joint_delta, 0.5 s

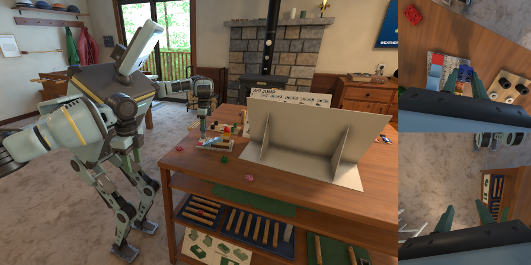R joints 135 65 -83 127 -74 101 -127, 400 -285 150, 0 1 -100, -18 98 1, 50. L joints 126 58 -87 124 95 -94 75, 432 253 77, -1 0 -100, -17 99 0, 30. Torso joints 318. Base. Camera 839 -710 540, -37 82 -43, 91 41 0

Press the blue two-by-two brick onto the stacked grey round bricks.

L493498498497492505498470 B500500500
